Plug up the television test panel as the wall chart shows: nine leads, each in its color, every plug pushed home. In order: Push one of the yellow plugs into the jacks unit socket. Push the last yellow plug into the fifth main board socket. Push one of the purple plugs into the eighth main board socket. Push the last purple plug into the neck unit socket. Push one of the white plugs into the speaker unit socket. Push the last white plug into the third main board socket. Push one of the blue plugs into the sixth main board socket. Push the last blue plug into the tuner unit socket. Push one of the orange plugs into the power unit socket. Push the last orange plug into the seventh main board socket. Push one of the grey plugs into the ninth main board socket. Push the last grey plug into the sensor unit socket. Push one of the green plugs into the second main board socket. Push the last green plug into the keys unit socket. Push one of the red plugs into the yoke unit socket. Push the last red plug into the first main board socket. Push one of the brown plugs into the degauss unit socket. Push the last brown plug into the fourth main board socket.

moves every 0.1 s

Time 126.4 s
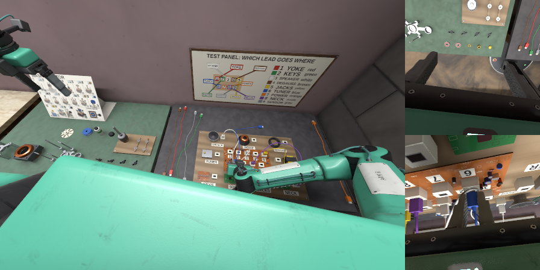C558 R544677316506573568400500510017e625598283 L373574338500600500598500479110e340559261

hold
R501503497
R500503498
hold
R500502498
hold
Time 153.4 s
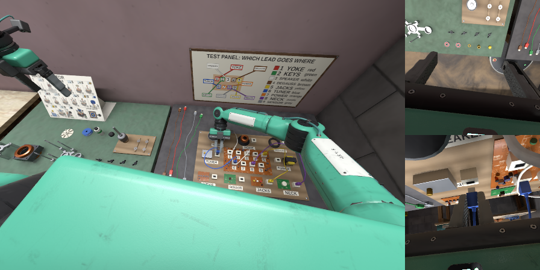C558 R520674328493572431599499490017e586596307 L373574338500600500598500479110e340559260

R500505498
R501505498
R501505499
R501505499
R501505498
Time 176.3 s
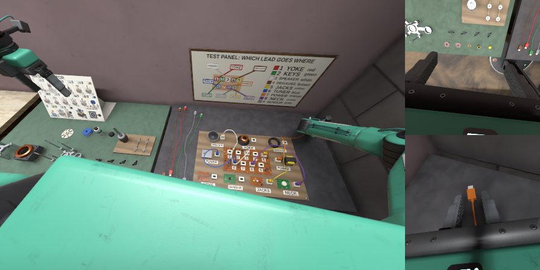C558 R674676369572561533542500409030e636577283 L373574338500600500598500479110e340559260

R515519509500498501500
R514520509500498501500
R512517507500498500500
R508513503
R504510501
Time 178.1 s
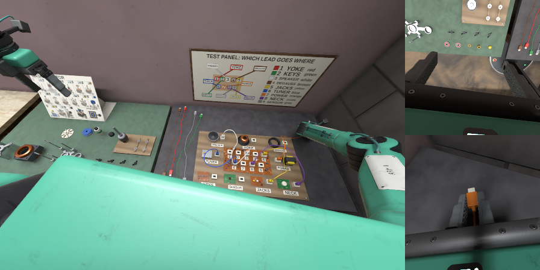C558 R680688374571561535545500410017e626590287 L373574338500600500598500479110e340559260

R500498498
R499493498
R497484497498499501500
R494474495497498502500
R488464492494497505500
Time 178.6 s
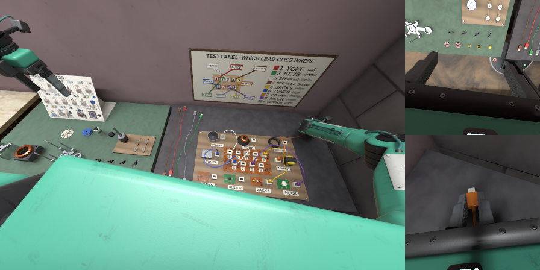C558 R678680372569564534546498411017e631584285 L373574338500600500598500479110e339559260

R483456491491495507500
R479449491488493509500
R475447489486492510500
R470449486485491511500
R465454484484491511500
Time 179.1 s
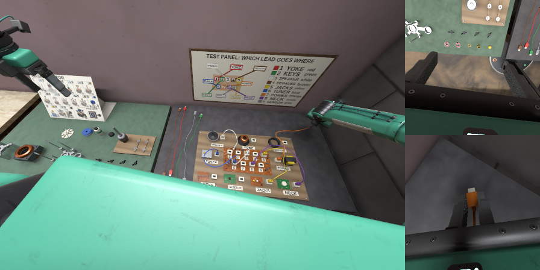C558 R665655367553581526559487420017e645561275 L373574338500600500598500479110e339559260

R458463481484491511500
R451471478484491511500
R445480475485491511500
R442484473485492511500
R440486472485492511500e497489504
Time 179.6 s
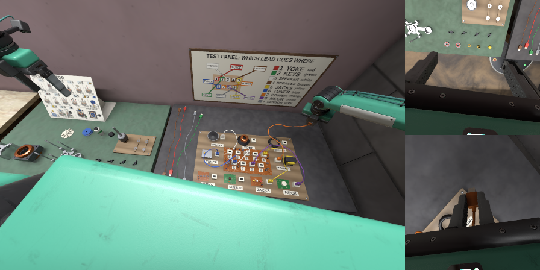C558 R638642355534594509574480435017e649551269 L373574338500600500598500479110e339559260

R439487472485491511500
R439486472485491510500
R439485471485492510500
R440487471484492511500e491496515
R439489471484491511500e488496519
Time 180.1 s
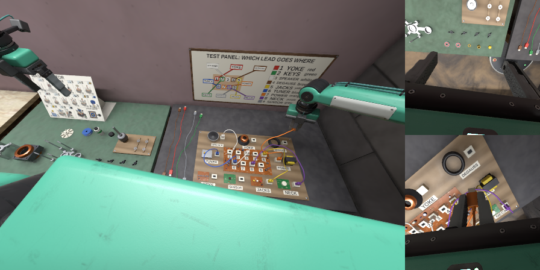C558 R607635340517598488586479453017e646548273 L373574338500600500598500479110e340559260

R439491470484491511500e487499520
R439494470484491511500e485504522
R439497471484491512500e483508524
R440503471483490512500e481514526
R444511472483490512500e478519527 Le500501501
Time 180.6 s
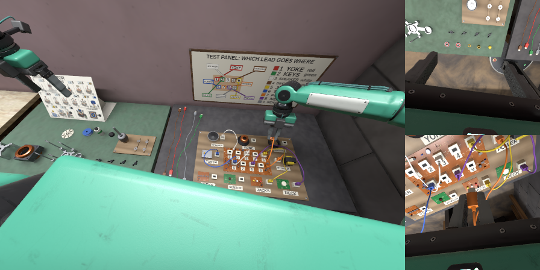C558 R576635326502592462596487474017e639550284 L373575338500600500598500479110e340559260

R448519473483490512500e475524528
R457528477484491511500e476529524
R465533481486493510500
R476535486490495508500
R485534490494496505500
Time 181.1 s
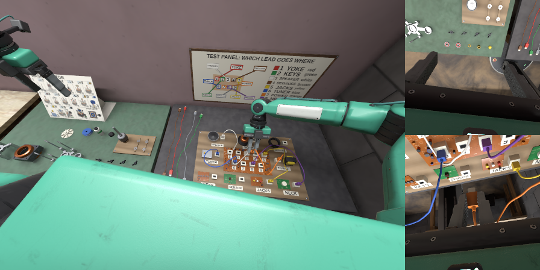C558 R557650316495580440599499489017e627564295 L373574338500600500598500479110e340559260

R493531495
R498530497e489518505
R501529499e491514504
R501528499e491515503
R501525499e492515502
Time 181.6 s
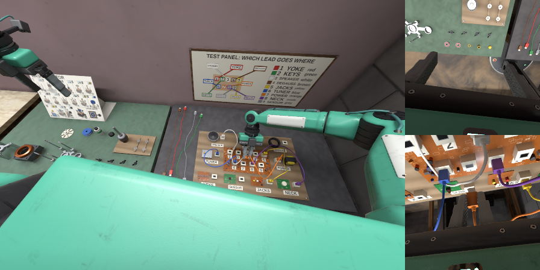C558 R556665315494579439600500490017e622574297 L373574338500600500598500479110e340559260

R501521499e492514502
R501516499e494509502
R501510499
hold
hold
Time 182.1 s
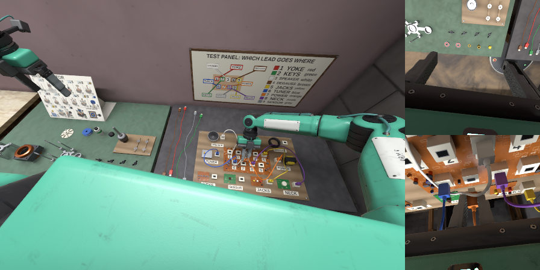C558 R556671315494579439600500491017e620578298 L373574338500600500598500479110e340559260

hold
R501500499
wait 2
R501501498
R501504498
R501505498
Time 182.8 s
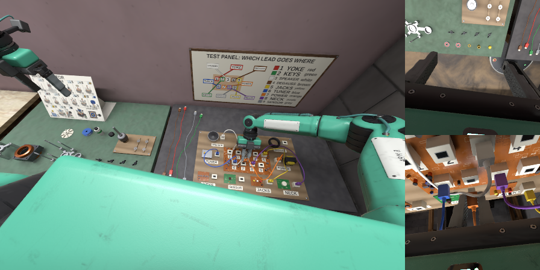C558 R556672315494579439600500490017e620578297 L373574338500600500598500479110e340559260

R501505498
R501505499
R501505499
R501505499
R501505499
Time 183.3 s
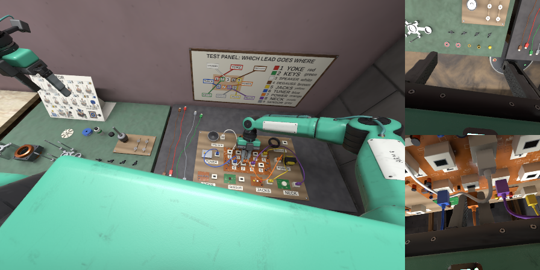C558 R556675315494579439600500490017e619580297 L373574338500600500598500479110e340559260

R501505499
R500505499
R501506499
R501507499
R501508499
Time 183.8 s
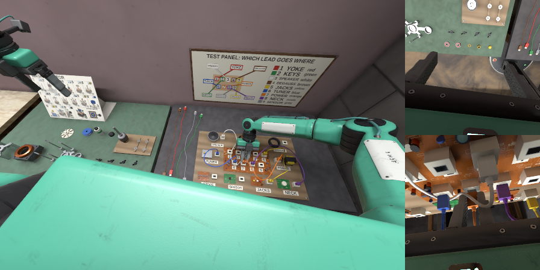C558 R556677315494579439600500491017e618582298 L373574338500600500598500479110e340559261

R501509499
R501510499
R501510499
R501500499500500500500
R501500499501500500500
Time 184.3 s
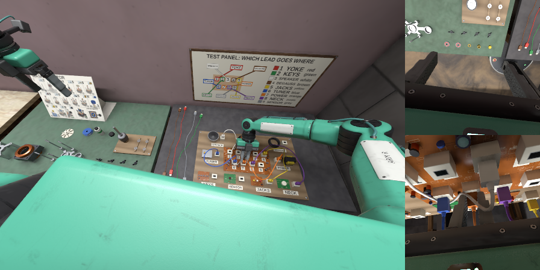C558 R556678316494578438600500491017e618583298 L373574338500600501598500479110e340559261

hold
hold
hold
hold
R501499499501500500500
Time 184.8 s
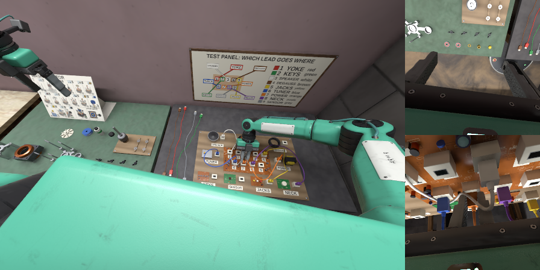C558 R556678315494579438600500491017e618583297 L373574338500600500598500479110e340559261

hold
R501498499
hold
hold
R501499499
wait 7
R501499499500500500510
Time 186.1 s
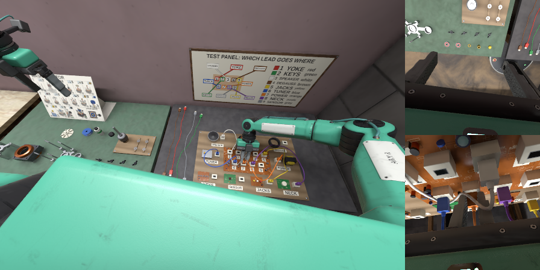C558 R556678315494579439600500491017e618583297 L373574338500600500598500479110e340559260

hold
hold
hold
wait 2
R500499499
R501495501
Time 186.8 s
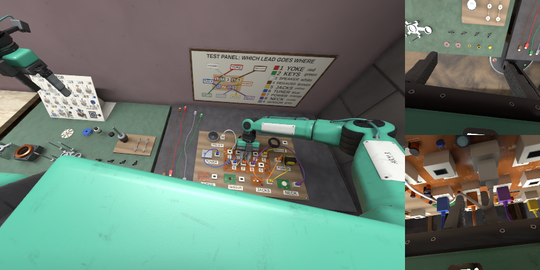C558 R556678315494579439600500491027e618583297 L373574338500600500598500479110e340559260

R501490503
R501482507
R501476510
R499472512
R494473511e497485507
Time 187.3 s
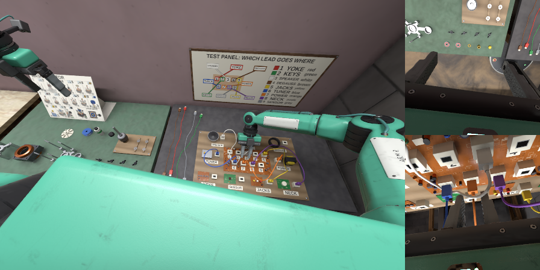C558 R556669319494579439600500491027e619578298 L373574338500600500598500479110e340559260

R484480508e490491510
R476489505e484498512
R475501500e483504510
R480510497
R488518492
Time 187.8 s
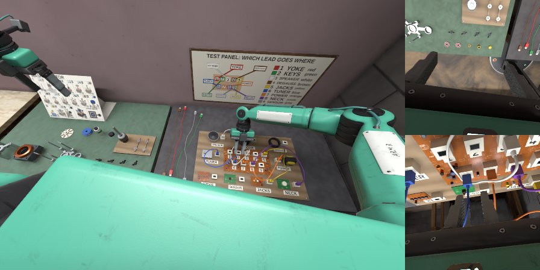C558 R545666321495579439600500491027e612579303 L373574338500600500598500479110e340559260

R495520490
R500519490
R500516491
R500512492
R500510492
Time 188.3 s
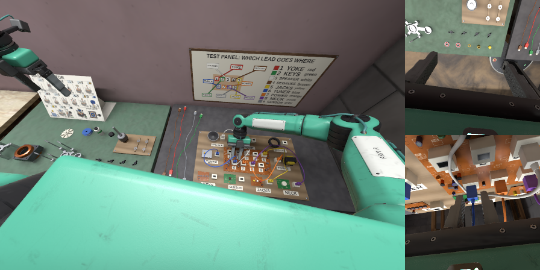C558 R544674318494579439600500491027e611583302 L373574338500600500598500479110e340559260

R500507494
R501504496
R501501498
hold
hold
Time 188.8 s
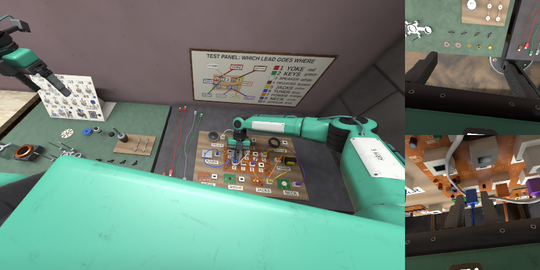C558 R544677316494579439600500491027e611585301 L373574338500600500598500479110e340559260

R500500499500500500473
hold
hold
hold
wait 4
R501502499
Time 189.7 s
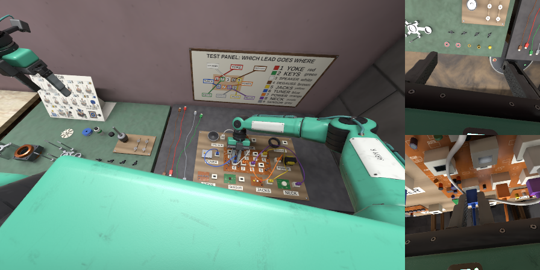C558 R544677316494579439600500491017e611585301 L373574338500600500598500479110e340559260

R501504499
R501506499
R501507499
R501509499
R501511499e498502500
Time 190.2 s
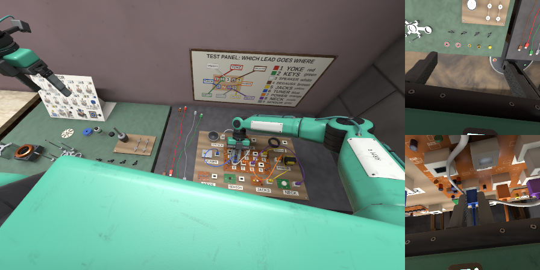C558 R544677317495578437600500491017e610586302 L373574338500600501598500479110e340559261

R501500499501500500500e500500500
hold
hold
hold
hold
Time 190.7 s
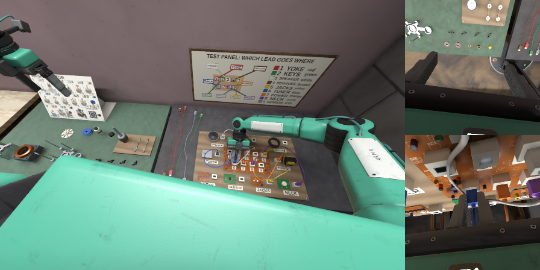C558 R544677316495578438600500491017e610585301 L373574338500600500598500479110e340559261

hold
R501499499502501500500
hold
hold
hold
hold
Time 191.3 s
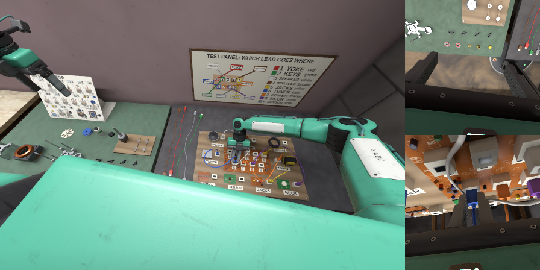C558 R544677316494579439600500490017e611585301 L373574338500600500598500479110e340559260

R501499499500500500513
hold
hold
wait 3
R501497500
R501495501
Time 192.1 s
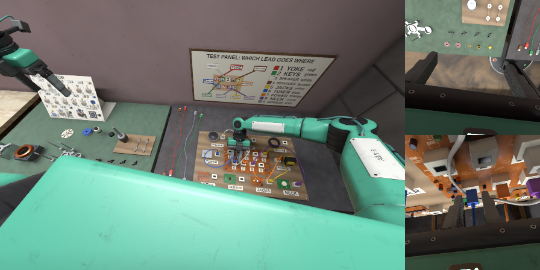C558 R544677316494579439600500490030e611585301 L373574338500600500598500479110e340559260

R501490504
R501484508
R502476512
R503468516
R505462517501500500500e503477506
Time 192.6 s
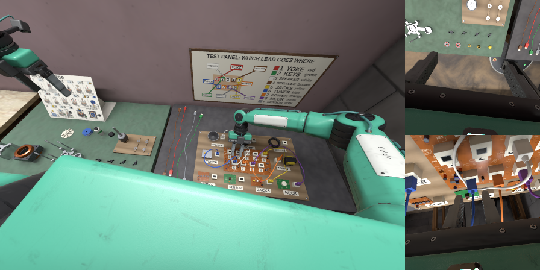C558 R544665323494579439599500490030e613577303 L373574338500600500598500479110e340559260

R508457516504499500500e508471504
R513455512508499499500e516468498
R517453507513499498500e524465491
R523457502518500497500e532462483
R528462499523499496500
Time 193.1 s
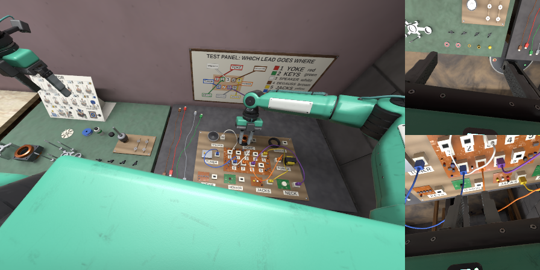C558 R553642328498591459600498491030e627558296 L373574338500600500598500479110e340559260

R533470497526499496500
R536477497528499496500
R539484496528499495500
R540487496528498495500
R539488497528498495500
